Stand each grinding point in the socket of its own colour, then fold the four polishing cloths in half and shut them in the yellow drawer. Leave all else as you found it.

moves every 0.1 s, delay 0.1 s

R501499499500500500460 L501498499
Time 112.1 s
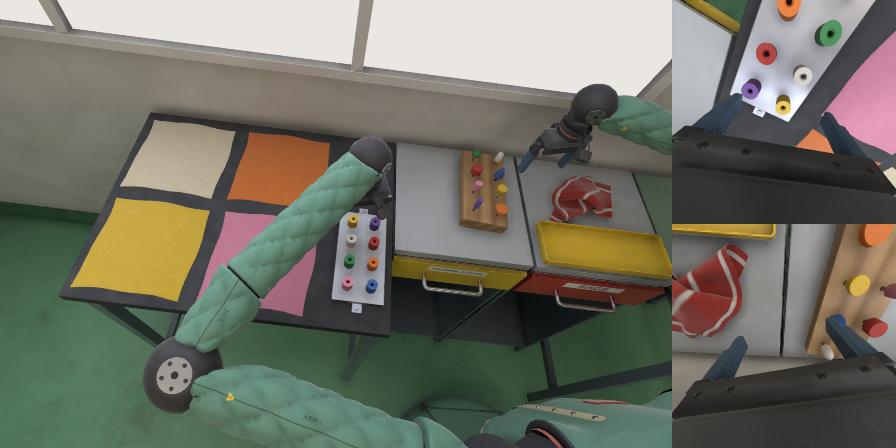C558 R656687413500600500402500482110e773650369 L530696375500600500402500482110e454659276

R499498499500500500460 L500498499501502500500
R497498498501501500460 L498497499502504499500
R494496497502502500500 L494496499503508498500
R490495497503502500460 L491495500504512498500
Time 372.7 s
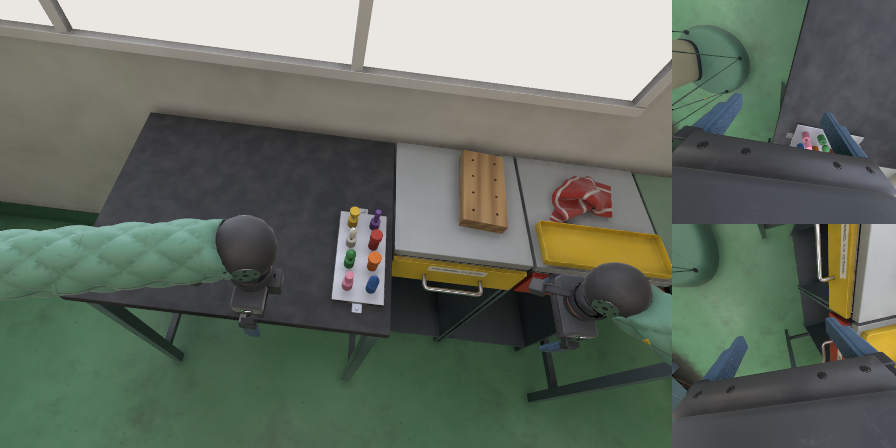C558 R626683306500600505510495599110e706629206 L479669311500600500510500599110e356611283

R513482486495500500500
R506490493
hold
hold
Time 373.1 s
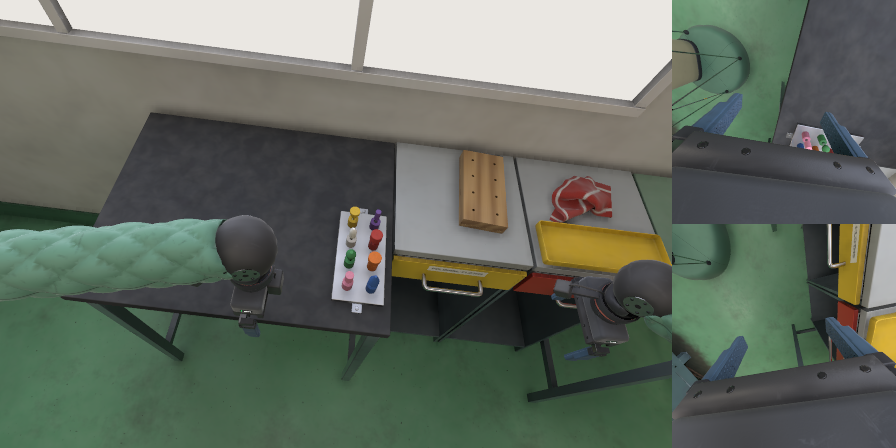C558 R630678303500600501509499600110e707628203 L479669311500600500510500599110e356611283

hold
hold
hold
R498498499
hold
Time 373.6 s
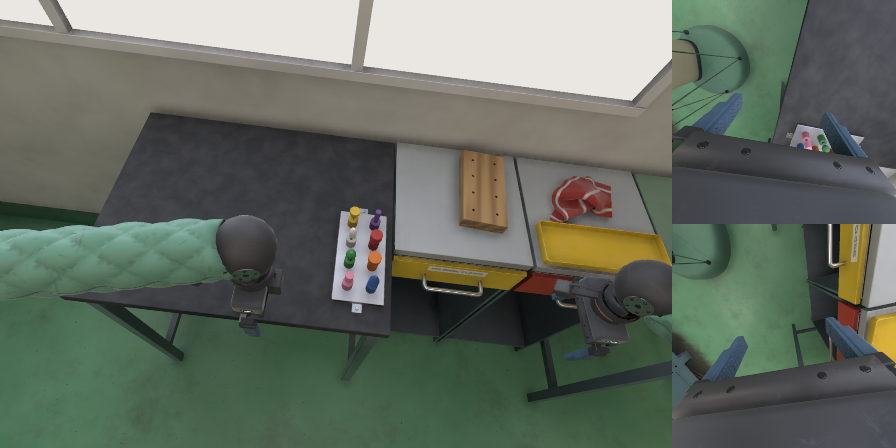C558 R630678303500600501510499600110e707628203 L479669311500600500510500599110e356611283

hold
hold
hold
hold
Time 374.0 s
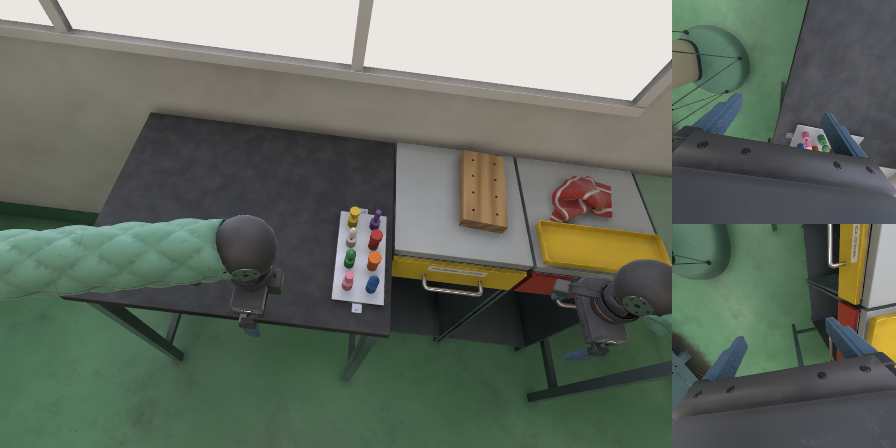C558 R629678303500600501510499600110e707628203 L479669311500600500510500599110e356611283

hold
hold
hold
hold
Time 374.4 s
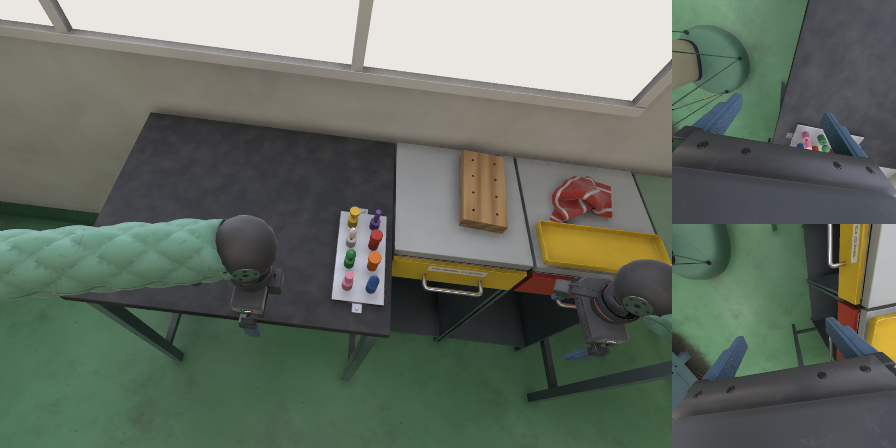C558 R629678303500600501510499600110e707628203 L479669311500600500510500599110e356611283

done
